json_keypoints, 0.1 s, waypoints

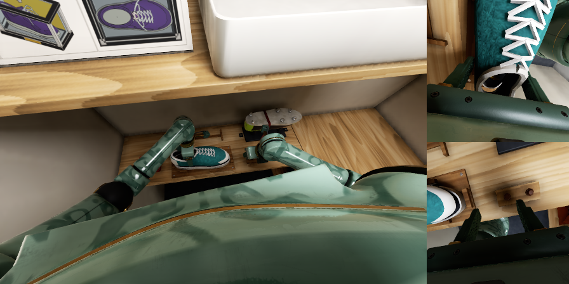R 302 -251 113, 31 -3 -95, -8 -100 0, 64. L 371 33 86, -9 4 -99, -99 9 10, 81. Base. Camera 88 -15 716, 46 -11 -88, -23 -97 0
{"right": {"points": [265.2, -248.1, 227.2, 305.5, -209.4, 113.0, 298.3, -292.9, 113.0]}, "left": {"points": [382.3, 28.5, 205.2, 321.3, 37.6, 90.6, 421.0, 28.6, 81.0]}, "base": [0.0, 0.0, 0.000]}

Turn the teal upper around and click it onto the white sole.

{"right": {"points": [263.9, -247.8, 227.3, 305.2, -209.4, 113.4, 298.0, -293.0, 113.4]}, "left": {"points": [375.5, 26.3, 197.4, 322.4, 34.2, 81.3, 410.4, 26.0, 74.3]}, "base": [0.8, -0.9, 0.000]}
